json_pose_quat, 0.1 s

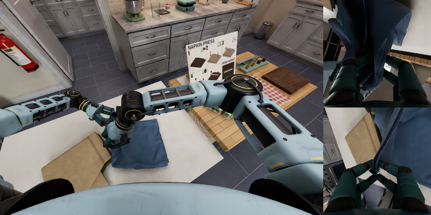R 265 193 187, -20 50 -84, 31 -78 -54, 0, tips 18 -10 129, 19 6 127, -19 5 128, -19 -5 128. L 400 251 123, -32 -86 -41, 94 -21 -28, 0, tips 18 8 128, 19 -8 129, -19 -10 130, -19 6 128. Base. Head 0 54. Camera 126 3 622, 58 0 -81, 0 -100 0
{"right": {"position": [0.265, 0.193, 0.187], "rotation": [0.275, -0.943, -0.180, 0.052], "gripper": 0.000, "thumb": [0.018, -0.010, 0.129], "index": [0.019, 0.006, 0.127], "middle": [-0.019, 0.005, 0.128], "ring": [-0.019, -0.005, 0.128]}, "left": {"position": [0.400, 0.251, 0.123], "rotation": [0.237, 0.606, 0.581, -0.489], "gripper": 0.000, "thumb": [0.018, 0.008, 0.128], "index": [0.019, -0.008, 0.129], "middle": [-0.019, -0.010, 0.130], "ring": [-0.019, 0.006, 0.128]}, "base": [0.000, 0.000, 0.000], "head": [0.000, 0.949]}

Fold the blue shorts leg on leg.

{"right": {"position": [0.273, 0.174, 0.176], "rotation": [0.293, -0.938, -0.174, 0.056], "thumb": [0.019, 0.012, 0.117], "index": [0.019, -0.021, 0.109], "middle": [-0.019, -0.023, 0.109], "ring": [-0.019, 0.022, 0.109]}, "left": {"position": [0.409, 0.237, 0.116], "rotation": [0.204, 0.608, 0.613, -0.461], "thumb": [0.018, -0.010, 0.118], "index": [0.019, 0.021, 0.109], "middle": [-0.019, 0.022, 0.108], "ring": [-0.019, -0.022, 0.108]}, "head": [-0.002, 0.948]}
